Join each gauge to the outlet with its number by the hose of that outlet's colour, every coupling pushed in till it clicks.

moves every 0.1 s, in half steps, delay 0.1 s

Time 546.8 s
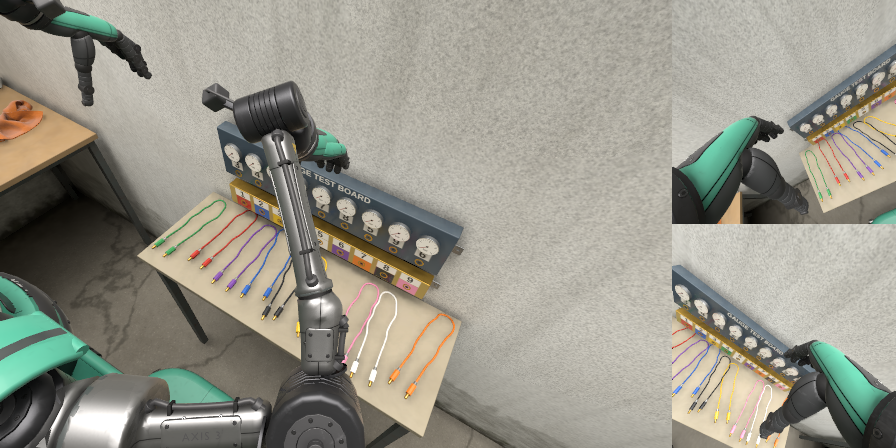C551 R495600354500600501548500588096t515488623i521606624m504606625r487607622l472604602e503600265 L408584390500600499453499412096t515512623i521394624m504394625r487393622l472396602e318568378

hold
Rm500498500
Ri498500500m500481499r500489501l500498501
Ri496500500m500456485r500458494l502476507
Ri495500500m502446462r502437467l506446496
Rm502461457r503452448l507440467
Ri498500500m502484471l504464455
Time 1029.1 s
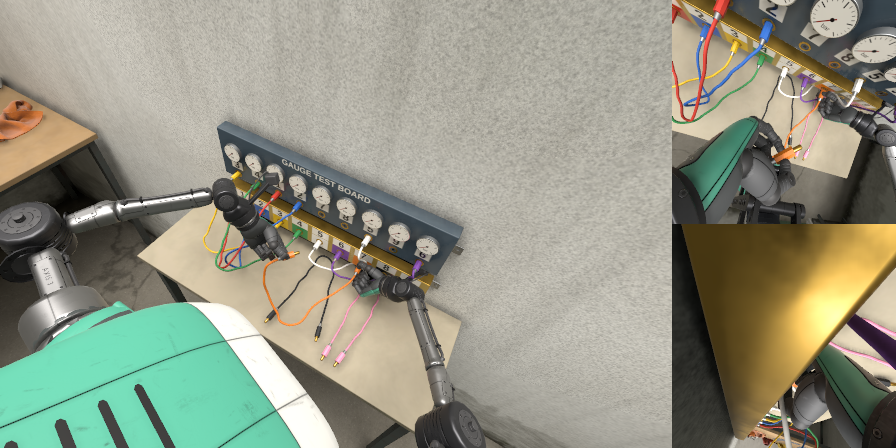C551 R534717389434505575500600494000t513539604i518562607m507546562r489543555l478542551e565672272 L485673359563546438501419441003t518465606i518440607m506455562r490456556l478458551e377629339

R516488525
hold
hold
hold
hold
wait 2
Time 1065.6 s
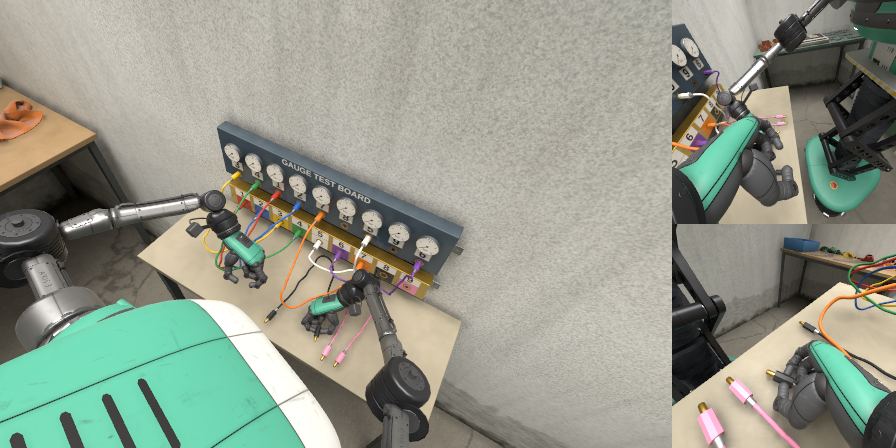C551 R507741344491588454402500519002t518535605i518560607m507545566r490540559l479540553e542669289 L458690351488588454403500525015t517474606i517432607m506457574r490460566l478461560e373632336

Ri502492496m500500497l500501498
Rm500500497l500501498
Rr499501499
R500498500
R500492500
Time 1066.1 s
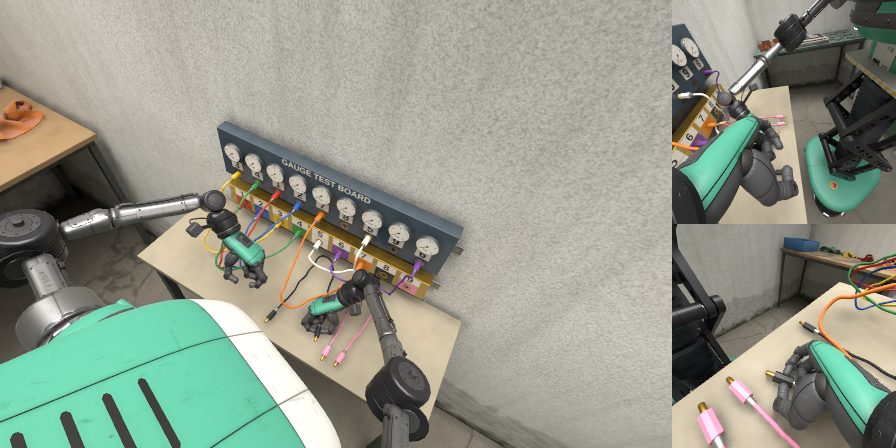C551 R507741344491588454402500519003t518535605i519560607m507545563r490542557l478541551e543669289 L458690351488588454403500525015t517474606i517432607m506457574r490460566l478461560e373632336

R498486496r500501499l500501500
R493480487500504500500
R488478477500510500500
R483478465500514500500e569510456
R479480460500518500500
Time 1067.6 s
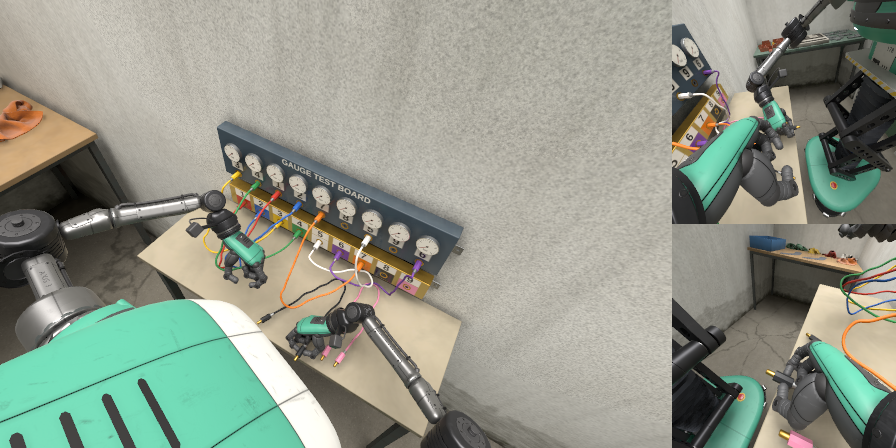C551 R496734327479588458411500545003t519534605i518560607m507545563r490543556l478542551e567674267 L458690351488588454403500525015t517474606i517432607m506457574r490460566l478461560e373632336

hold
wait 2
L502516500504508500500
L504534500510516499500
R500500500 L506554502516524497500
L508566501518530495500
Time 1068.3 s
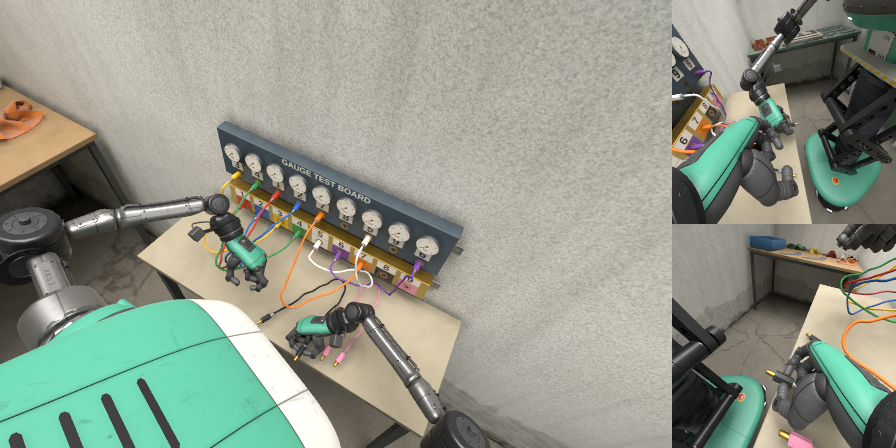C551 R496734327479588458411500545003t519534605i518560607m507545563r490543556l478542551e567674267 L458696351485591461406500535015t517474606i517432607m506457574r490460566l478461560e376632338

L512578503521538490500
L517584507523542488500
L519582508521540486500
L519574508519536486500
L517564509515528489500
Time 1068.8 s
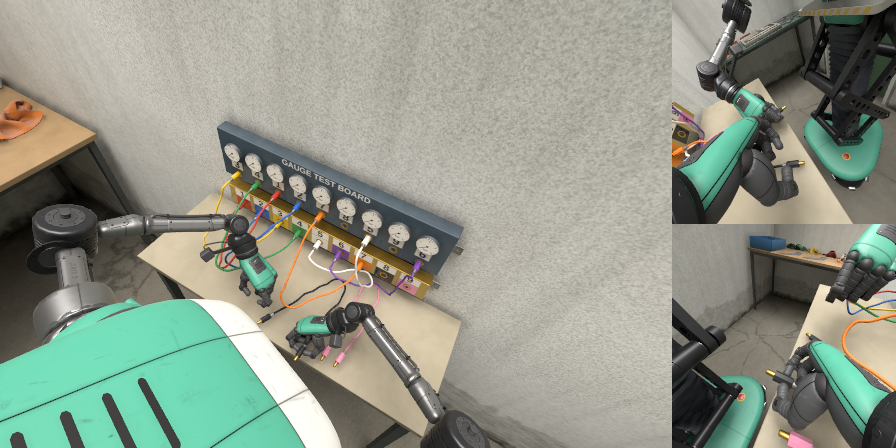C551 R496734327479588458411500545003t519534605i518560607m507545563r490543556l478542551e567674267 L462717354486597483423500564015t517474606i517432607m506457574r490460566l478461560e385637346

L515556509511522491500
L513544509507516493500
L511534507506510496500
L506518505
L502506502
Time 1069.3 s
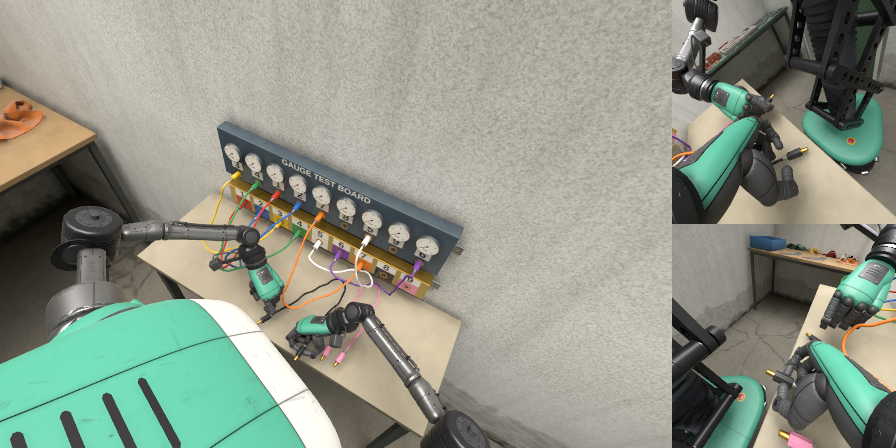C551 R496734327479588458411500545003t519534605i518560607m507545563r490543556l478542551e567674267 L466728356489599491432500573015t517474606i517432607m506457574r490460566l478461560e391642349

hold
hold
hold
L505514494489506511500e538506519
L511528487478514522500
L517540483474518530500
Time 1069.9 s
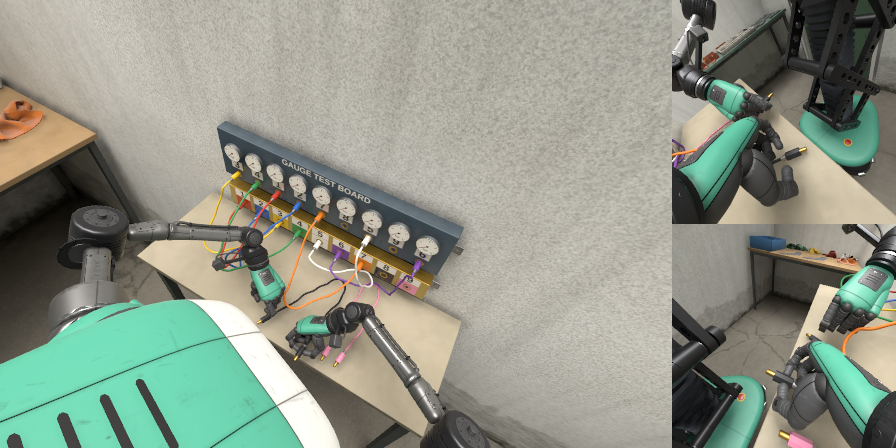C551 R496733326479588458411500545003t519534605i518560607m507545563r490543556l478542551e567674267 L466730355482597484435500576015t517474606i517432607m506457574r490460566l478461560e398643352

L514544481475518532500
L511542485480514526500
L507536489487510517500
L503528494
L500520498
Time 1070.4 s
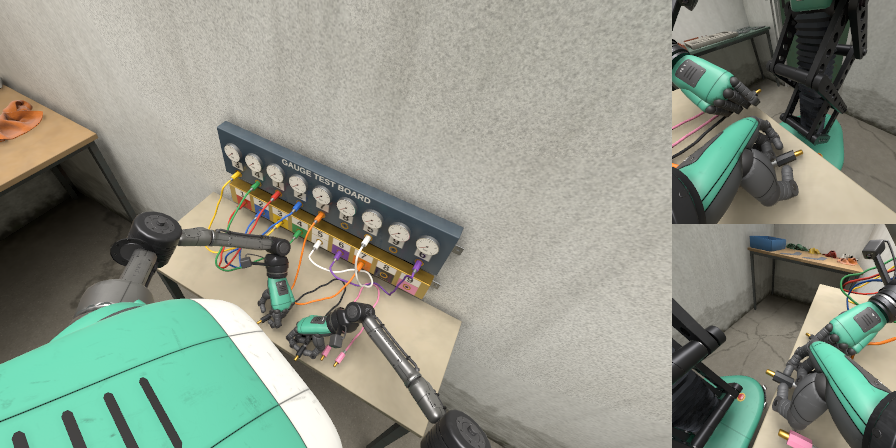C551 R496734327479588458411500545003t519534605i518560607m507545563r490543556l478542551e567674267 L468740351462588474443500582015t517474606i517432607m506457574r490460566l478461560e415652355

L498512500500500500500
Rt500508496
Lm500500502
Lt499500500
Lt499497500i500502500
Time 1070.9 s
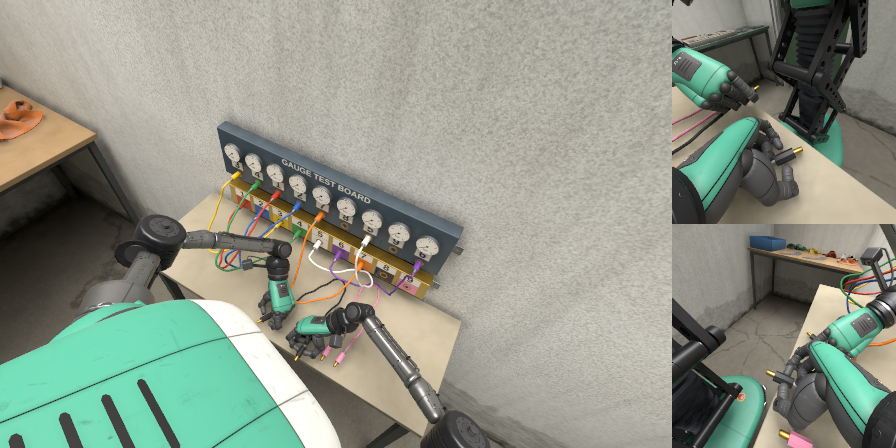C551 R496734327479588458411500545003t518535605i518560607m507545563r490543556l478542551e567674267 L468741351462589474444500583015t518474606i517432607m506457573r490460566l478461560e416652354

L498502500t500491500i501508501
L498500500t500490498i501505498m500500501
Lt502481491i504517490m500499498r500500498l500500498
Lt504473482i506524482m500500497r500500497l501500497
Lt504473482i503524483m500500497r500500497
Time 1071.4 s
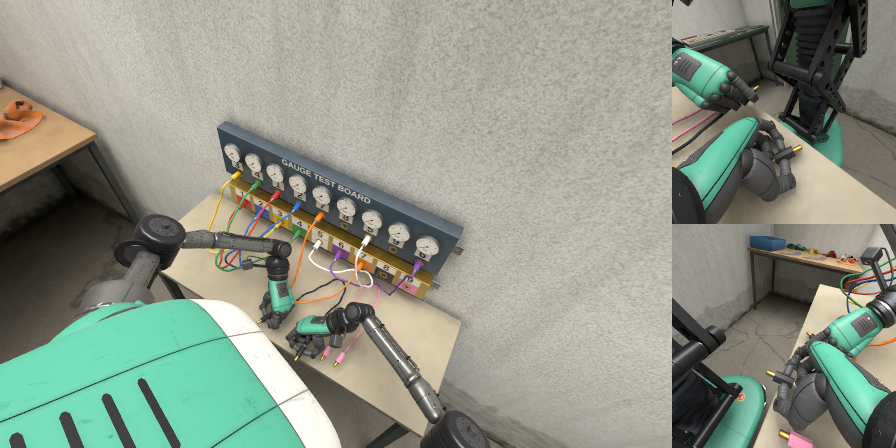C551 R496734327479588458411500545003t518535605i518560607m507545563r490543556l478542551e567674267 L468741351462589474443500583000t517463604i521439605m506456570r490460564l479461557e416652354

Lt504477486i501522485m500500497r500500497l501499497
Lt504482490i503520489m500500497r500500497
Lt503484490i503519489m500500497r500500497l500500498
Lt502488493i503516491m500500497r500500497l500500498
L500498500t502490494i502514492m500500497l500500498
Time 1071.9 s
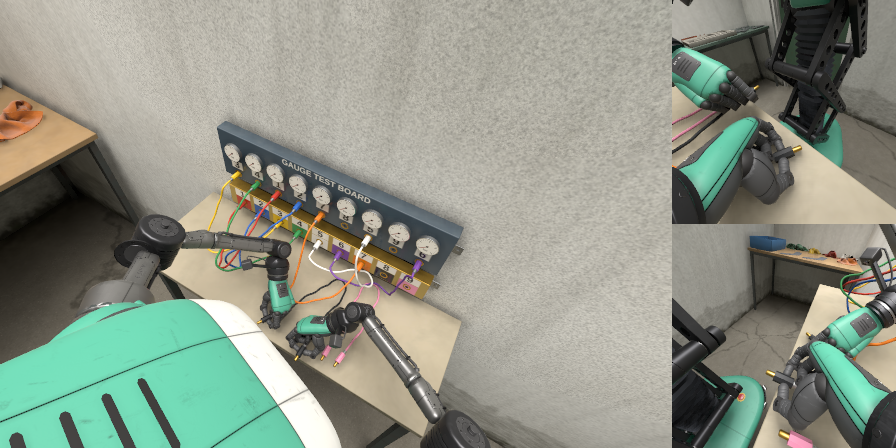C551 R496734327479588458411500545003t518535605i518560607m507545563r490543556l478542551e567674267 L468741351462589474443500583001t517463605i520439607m506456566r490460560l479460554e416652354

L500494500m500500497r500499497l500499498
L500488498i502513493m500499498l500499498
L495480490500496500500
L490476481500490500500m500499499r499499499l500499499e468478501
L484476471500484500500
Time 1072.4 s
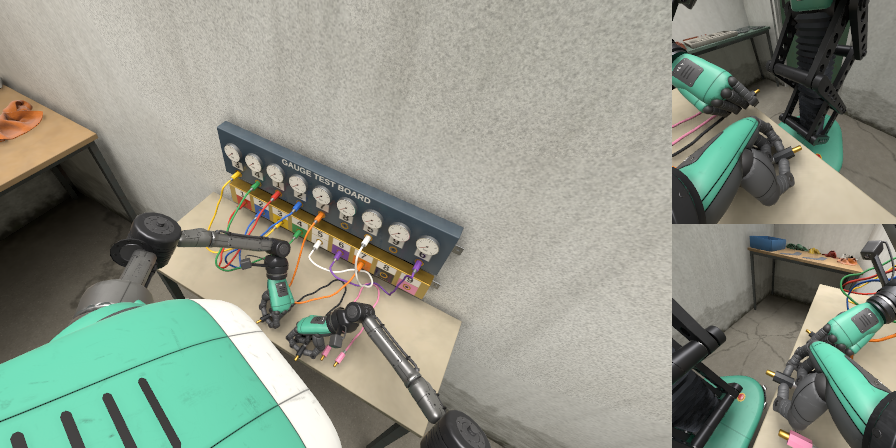C551 R496734327479588458411500545003t518535605i518560607m507545563r490543556l478542551e567674267 L467737350463589473441500581002t517464604i518440607m506455563r490459557l478459551e412650355

L479476466500480500500
L477478464500476500500t502489495r500498499
L479480464500474500500
L481486469498476500500
L486490475498482500500
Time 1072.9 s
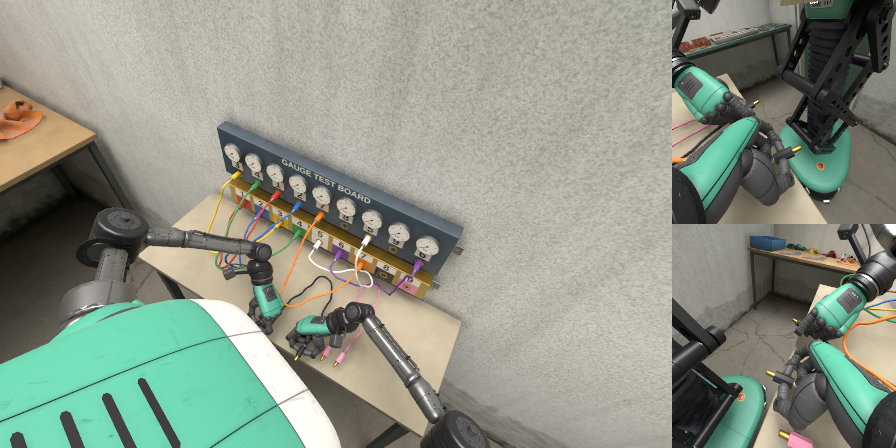C551 R496734327479588458411500545003t518535605i518560607m507545563r490543556l478542551e567674267 L462732341468588466426500567002t517464605i518440607m506455562r490457556l478458551e397645351

L493494487500488500500
L498498494
hold
hold
hold
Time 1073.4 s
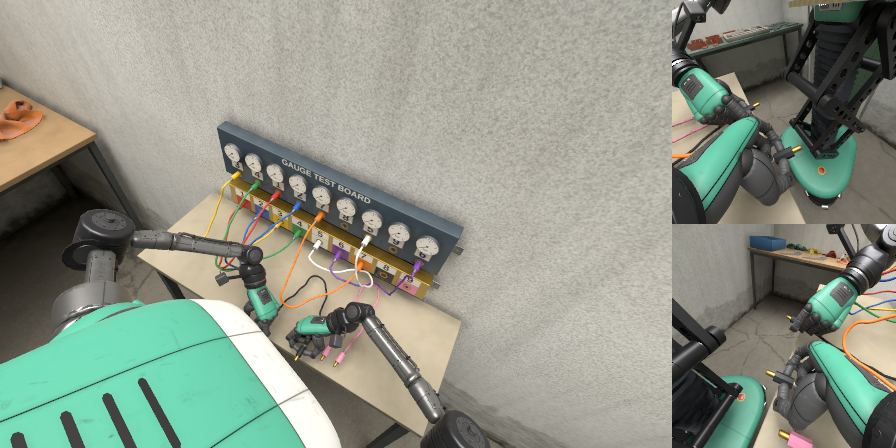C551 R496734327479588458411500545003t518535605i518560607m507545563r490543556l478542551e567674267 L461732339470588464423500563002t517464605i518440607m506455562r490457556l478458551e394645350

hold
hold
Lt502491496i502512493
Lt502492497i502511494
R503494492500502500500 L498492498500498500500i502510494
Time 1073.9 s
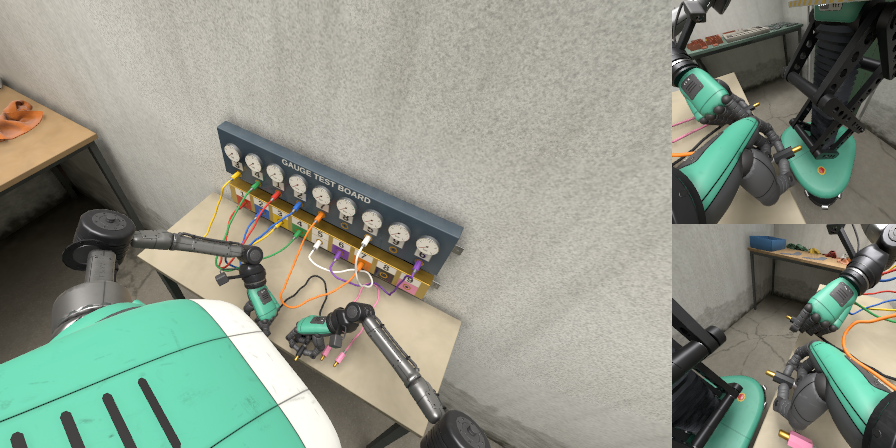C551 R496734327479588458411500545003t518535605i518560607m507545563r490543556l478542551e567674267 L461732339470588464423500563002t518465605i518440607m506455562r490457556l478458551e394645350

R510482477500508500500 L495478492500492500500t502492497
R517468462500514498500e545482458 L491460489502484502500
R524456450498520496500e558472443 L491448487502476506500i502509495
R530444447498528494500e561464435 L493440489503472510500t501492497
R532438451495534492500t502509496i502490494e559460431 L495436492505468514500
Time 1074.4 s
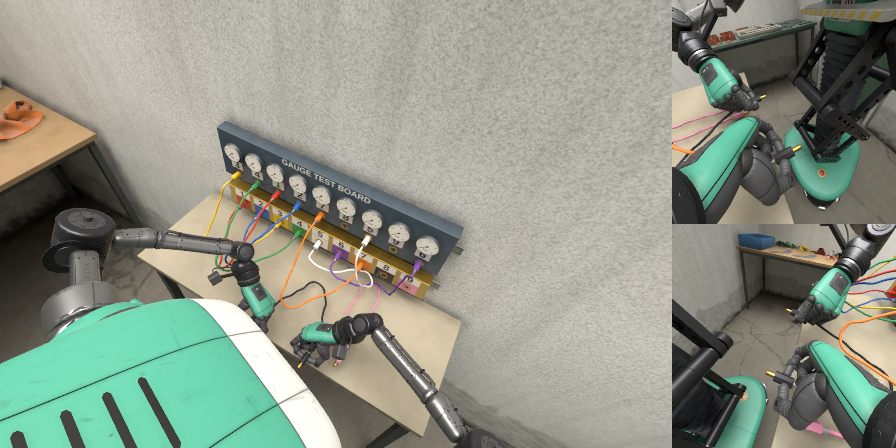C551 R501723316475589461420503560002t517535605i518560607m507545563r490543556l478542551e579669255 L459720336473588461413495549003t518465606i519440606m506455562r490457556l478458551e385640345

R533434459493538491500t502512495i502488493 L498434498505466516500t501490496i502511495
R533432467489542489500t502514493i503486491 L500436500505464518500t502488495i502512494
R532430477487546489500t502517491i503484490 L502438502504464520500t502486493i502514492
R531432483485550487500t503519489i504482488 L504440504504464522500t502490495i501510494
R529436488483552487500t504521488i505480487 L507442507502462524500t503490496
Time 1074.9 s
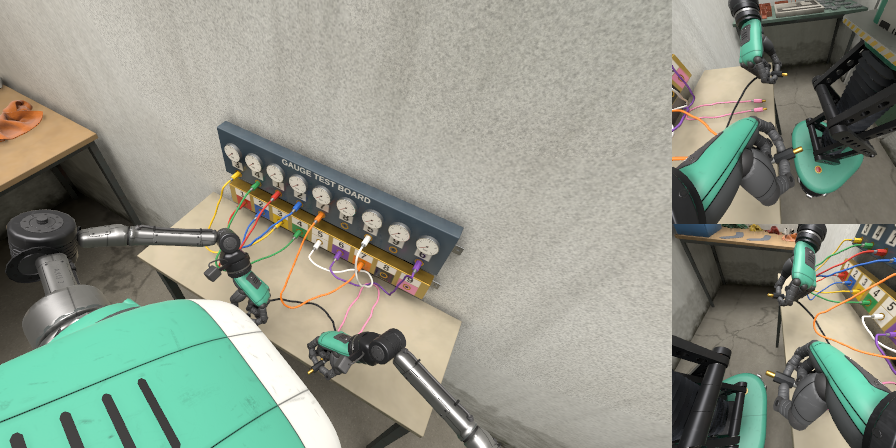C551 R509706309468588464451517586002t517535604i519559606m507545563r490543556l478542551e589658241 L459704336471585456405477519003t517465606i519441606m506455562r490457556l478458551e376634338

R529438492481554488500i504480486 L507446507500460526500
R528440498479554490500i504480487r500500499 L509448509498460526500
R526444502477556492500t503517491i503483490m500501499l500500499 L511450511496458526500
R523448506473558494500t503513494i503487493m500501498r500501498l500501498e509468507 L513450513494458525500e507482507
R521452510471560494500t502510496i501489495m500501499l500500499 L515454515492458525500
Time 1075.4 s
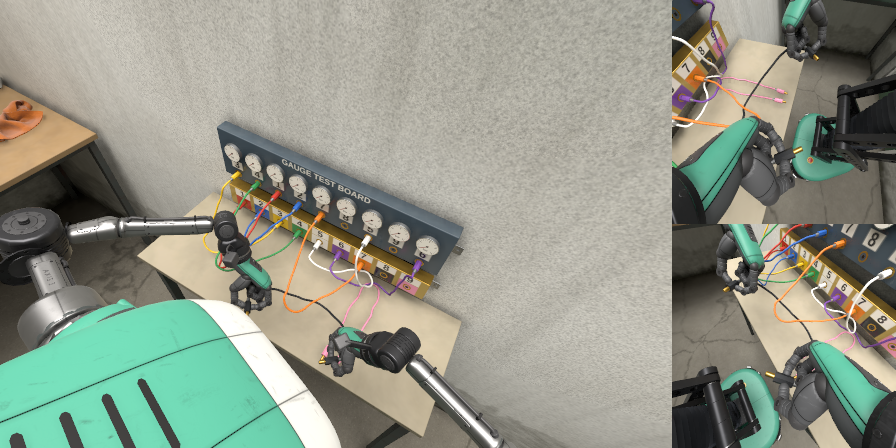C551 R515691309457584466499537593002t517535605i521559607m507546561r490544555l478543550e592649237 L462691338470577443412455486003t517466606i519441606m506455562r490457556l478458551e375631338

R519456514472560498500t503510496 L517458517492456523500
R517458517472560500500m500500501r500500501 L517460517490456523500
R516460521472560504500 L520462520488456521500
R512464523472560506500 L522464522486456519500
R510468527475562510500 L524468522483456517500
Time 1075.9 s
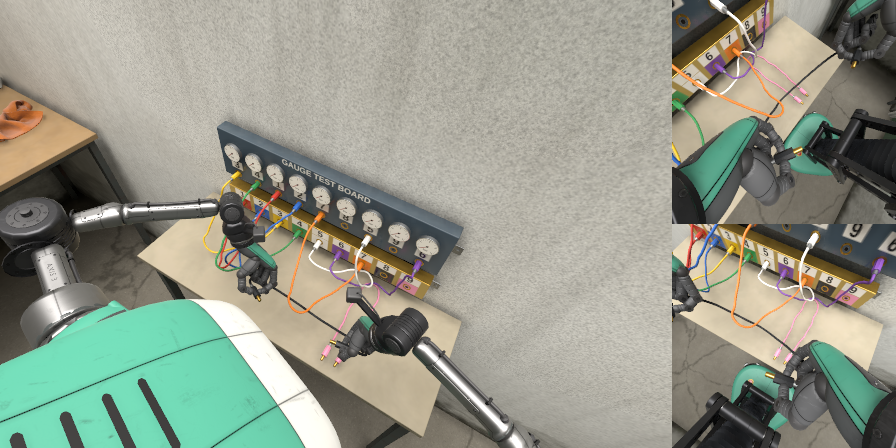C551 R519681313440575473538557573003t517535605i518559607m507546562r490544555l478542550e593645243 L467682342480566428431439463003t517466606i519441606m506455562r490457556l478458551e379628341

R510470529475562512500 L524468522483456517500
R511472531477560516500 L524472524483456515500
R507474532479558518500e499490512 L524474524483458511500
R506478530482554520500 L522478522483462509500
R506480528485548517500 L520480520485466507500
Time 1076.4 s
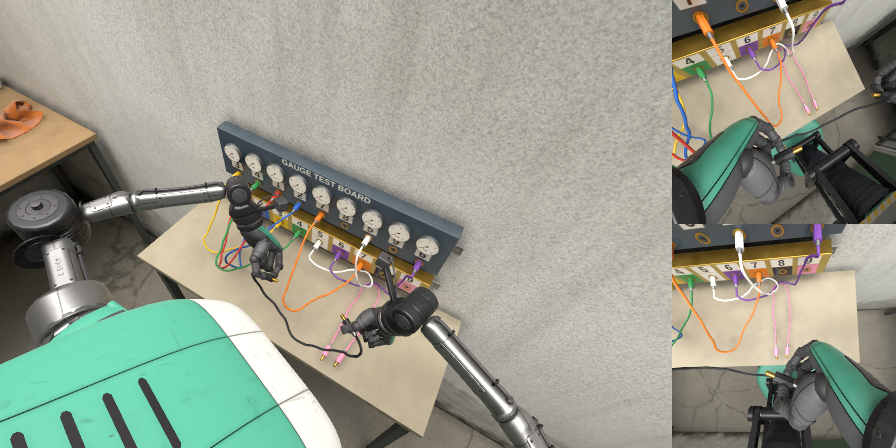C551 R520674322421562497557575534003t517535605i518559608m507546562r490544555l478542550e592643247 L474674347502553415456424452003t518466606i519441606m506455562r490457556l478458551e382626344

R504486524489540515500 L517486517488472505500
R502488520493532513500 L515488515490476505500
R501492514495522510500 L511492509492484503500
hold
hold
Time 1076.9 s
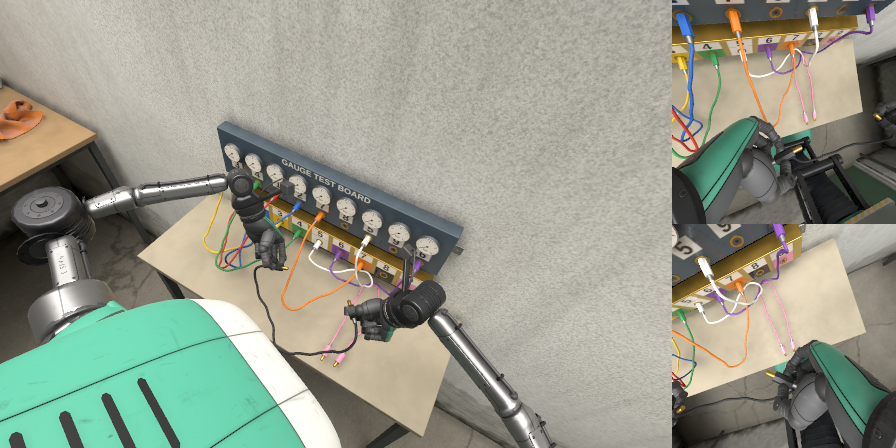C551 R521671327417553514555582515003t517535605i518559608m507546562r490544555l478542550e592644247 L478671351516546413467419451003t518466606i519441606m506455562r490457556l478458551e384626345

hold
hold
hold
R500500498
hold
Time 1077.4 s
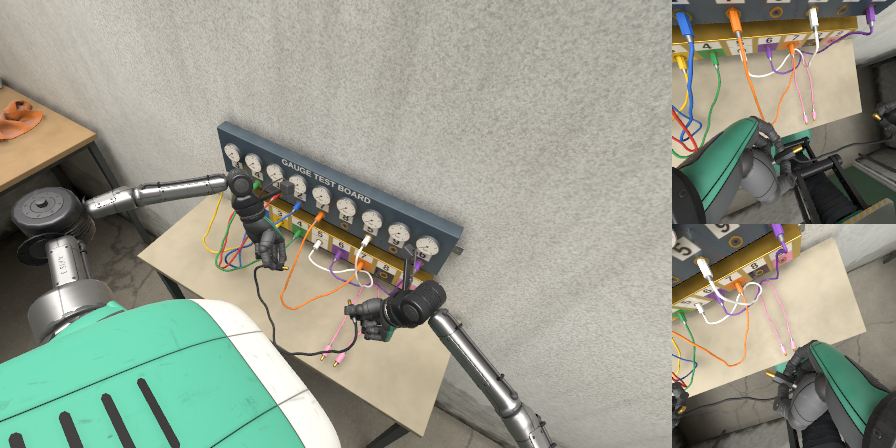C551 R521671327417553514555582515003t517535605i518559608m507546562r490544555l478542550e592644247 L478671350516546413467419451003t518466606i519441606m506455562r490457556l478458551e384626345

hold
hold
hold
hold
hold
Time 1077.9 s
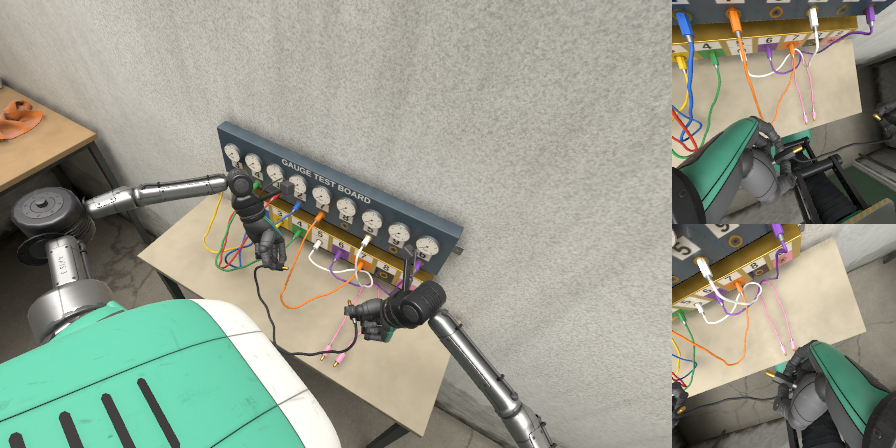C551 R521671327417553514555582515003t517535605i518559608m507546562r490544555l478542550e592644247 L478671350516546413467419451003t518466606i519441606m506455562r490457556l478458551e384626345

Lt502489494i501509495 B500496500
B500485500
B500471500
B501461500
B501459500
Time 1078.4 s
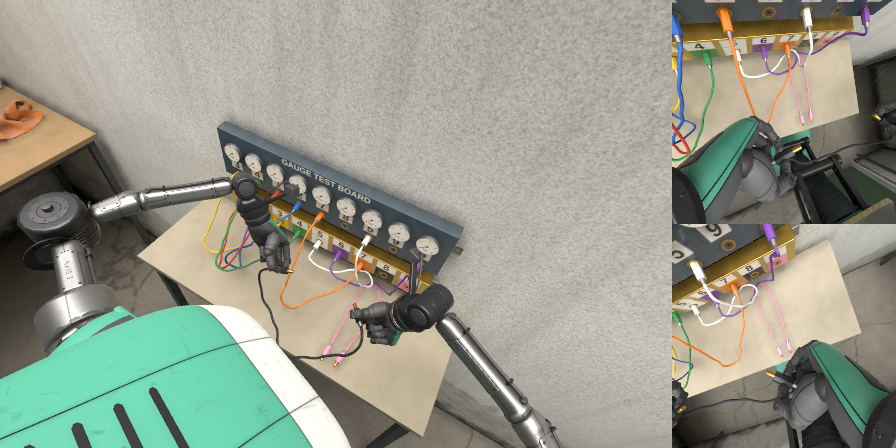C551 R531671321417554514555582515003t517535605i518559608m507546562r490544555l478542550e600644242 L488671345516546413467419451003t518466606i518441606m506455562r490457556l478458551e392626340

B501465499
B500479500
hold
L483502509
hold
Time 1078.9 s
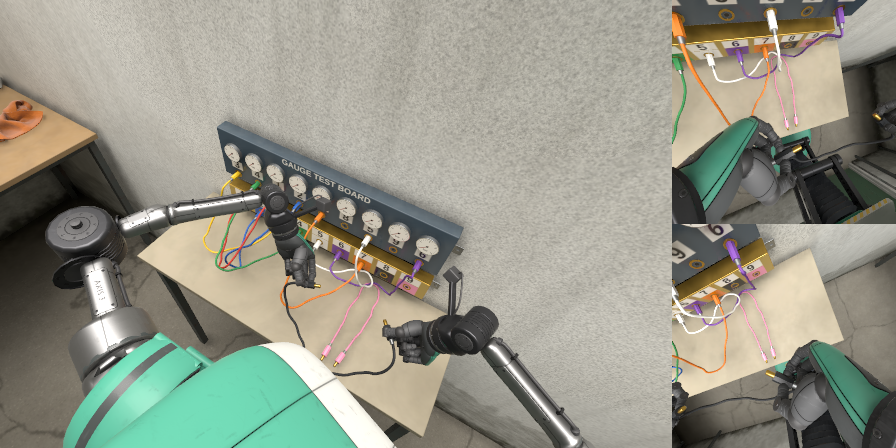C551 R538671317416553514555582515003t517535605i518559608m507546562r490544555l478542550e609644237 L495671341516546413467419451003t518466606i518441606m506455562r490457556l478458551e401626335

hold
hold
hold
hold
hold
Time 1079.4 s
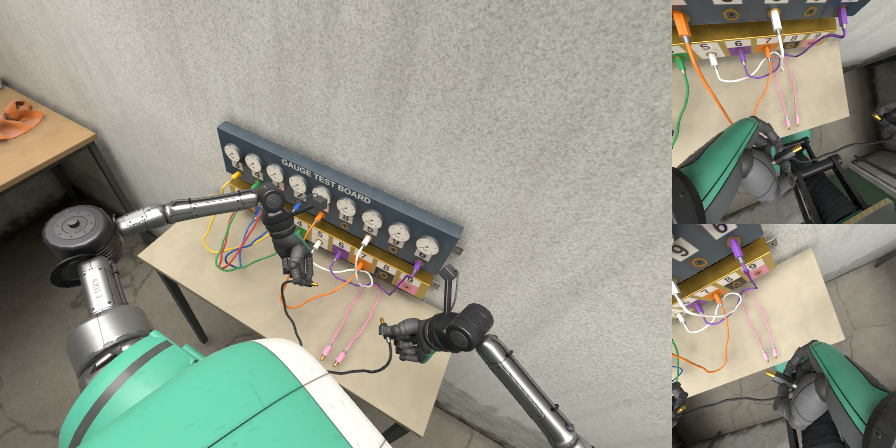C551 R538671317416553514555582515003t517535605i518559608m507546562r490544555l478542550e609644237 L495671341516546413467419451003t518466606i518441606m506455562r490457556l478458551e401626335

L496500502
hold
hold
R510512503498506504500 L504500502500490500500
R517524509497514510500 L505502508500478500500
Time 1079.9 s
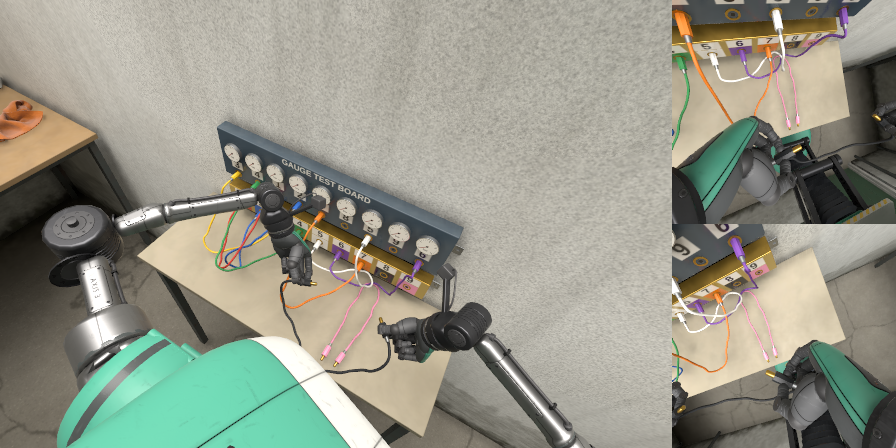C551 R539673318416552516554583513003t517535605i518559608m507546562r490544555l478542550e609644237 L495671341520546413469419450003t518466606i518441606m506455562r490457556l478458551e400626335

R523540514497522516500 L507504515500466500500
R526550518498528520500 L512504521502458500500
R526564528496534524500 L516504523502454500500
R523572538498538528500t503512495i503488493m500499501l501500501 L516504523500452500500
R512578547501542532500t503515493i503486491 L514504521500456500500
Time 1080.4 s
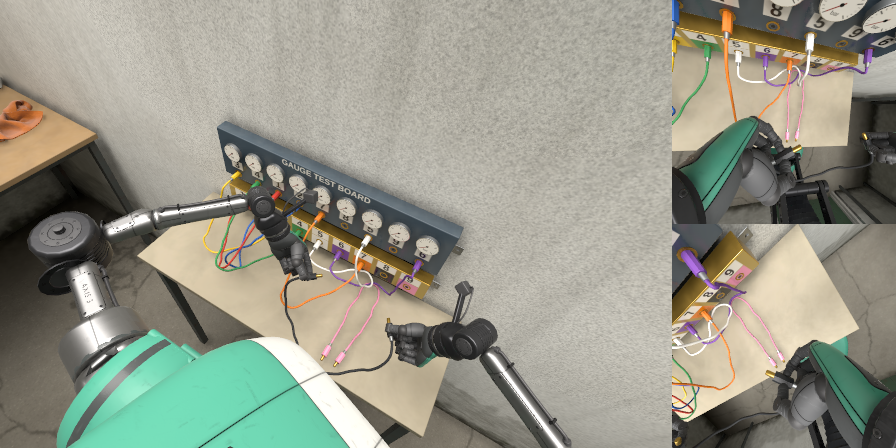C551 R544685325414537536539592500003t518535605i519560608m507545562r490544555l478542550e608651230 L499673347547546425488419442003t518466606i518441606m506455562r490457556l478458551e396627332

R500580554503544532500t503517491i503483489 L512504519500464500500
R487578563504542530500t503519490i502481487 L509504515502472500500
R478576570506540528500t504521488i504479485e474550524 L507502509500480500500
R474572574508538525500t504523486i505478484 L502500504500488500500
R474564578508532521500
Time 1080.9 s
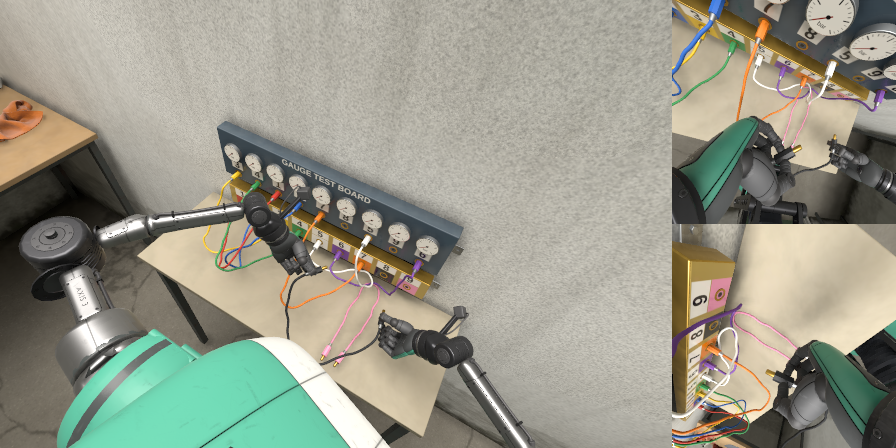C551 R542705343426513566513599495001t518536605i518560607m507545563r490544556l478542551e603664233 L502673350563546438501419441003t518466606i518441606m506455562r490457556l478458551e394628330

R480556576507526517500
R488548571505520512500
R495538565503514508500
R501528558502508504500
R506520546502504502500
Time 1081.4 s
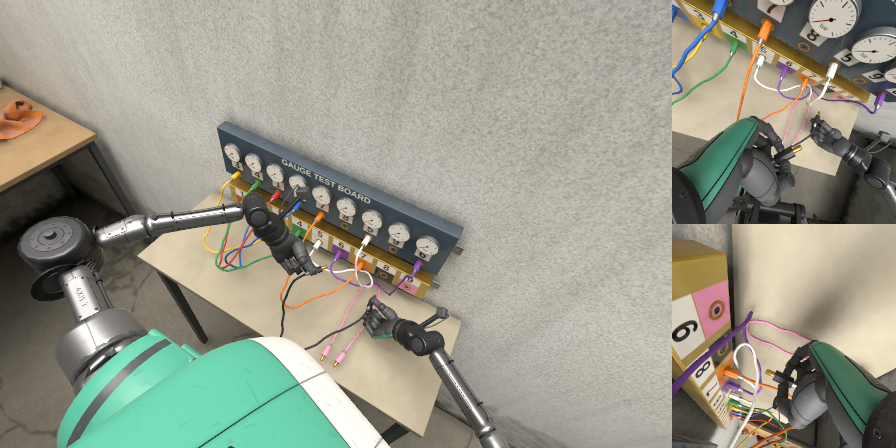C551 R541716361436503576502600498001t518536605i518560607m507545563r490544556l478542551e593674244 L502673350563547438502419441003t518466606i518441606m506455562r490457556l478458551e394628330

R507514534
R504508520500502500500t503520488i505479485
Rt502516491i504482488m500501499r500500499l500500499
Rt502512494i503486491m500501498r499500498
Rt501509496i502489493r499500499
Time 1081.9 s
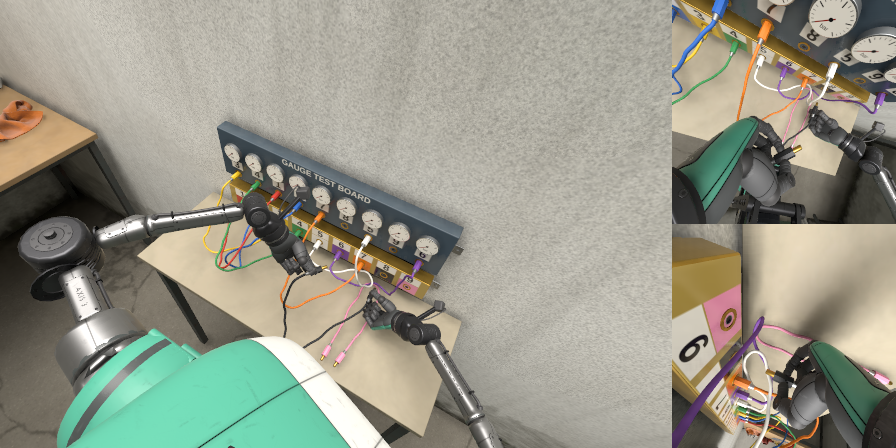C551 R542718365436502577502600499002t518536605i518560607m507546562r490544555l478542550e590675248 L502673350563547438502419441003t518466606i518441606m506455562r490457556l478458551e394628330

R504498502
R511498517504500498500m500500501r500500501l500500501
R521498532508502495500
R525496538510502495500
R523496536510502495500e492496521
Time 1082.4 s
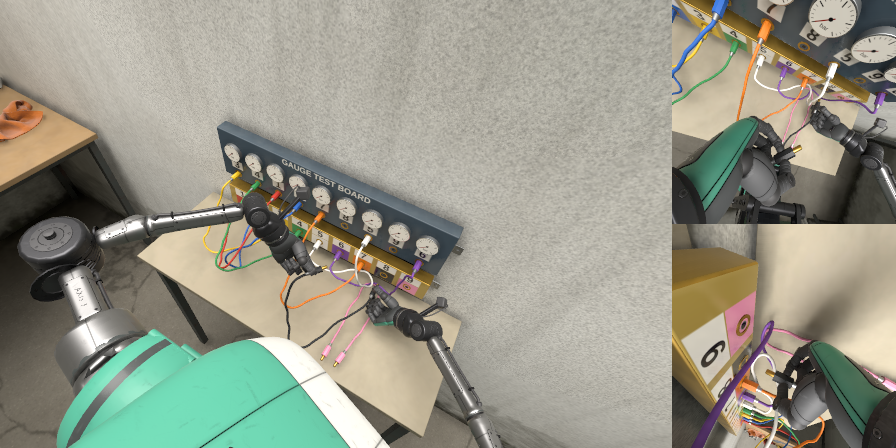C551 R545718371437500578504600503003t518535605i518560607m507546562r490544556l477542550e588675251 L502673350563547438502419441003t518466606i518441606m506455562r490457556l478458551e394628330

R518498529
R514498523
R511498515
R505498510
R502500506
